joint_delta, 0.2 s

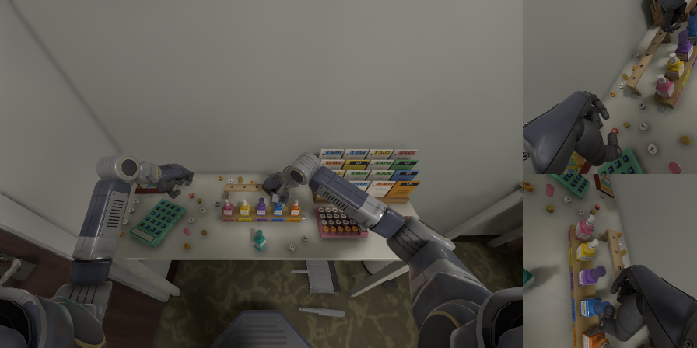R joints 30 54 -78 87 48 -70 -2, 513 -56 108, -2 -19 -98, 64 75 -16, 12, tips 17 28 102, 17 67 108, 7 44 74, -10 41 66, -21 39 60. L joints 57 40 -52 92 50 -82 -24, 520 279 154, 0 0 -100, -87 49 0, 14, tips 17 -26 106, 17 -68 108, 7 -43 74, -10 -40 65, -22 -39 59. Torso joints 635. Base. Head 0 48. Camera 108 1 695, 67 0 -74, 0 -100 0

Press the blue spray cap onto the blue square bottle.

R524476492512487534487505t502495507i500500500m500500499r500500500l500500499 L497503501498501499502501t500500500i500500500m500500499r500500500l501500500 T499 B500500500 E500500
